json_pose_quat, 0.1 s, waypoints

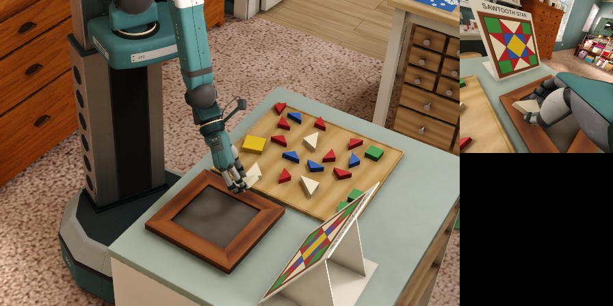R 632 15 81, 30 41 -86, 82 -58 2, 29, tips 16 25 124, 24 68 126, 6 70 125. Base. Camera 1789 -756 1352, -64 41 -65, 51 86 4
{"arm": {"position": [0.632, 0.015, 0.081], "rotation": [0.114, -0.856, -0.445, -0.237], "gripper": 0.029, "thumb": [0.016, 0.025, 0.124], "index": [0.024, 0.068, 0.126], "middle": [0.006, 0.070, 0.125]}, "base": [0.000, 0.000, 0.000]}

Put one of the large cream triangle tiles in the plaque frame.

{"arm": {"position": [0.621, -0.037, 0.076], "rotation": [0.102, -0.875, -0.403, -0.249], "gripper": 0.015, "thumb": [0.015, 0.030, 0.123], "index": [0.024, 0.066, 0.125], "middle": [0.006, 0.068, 0.124]}, "base": [0.000, 0.000, 0.001]}
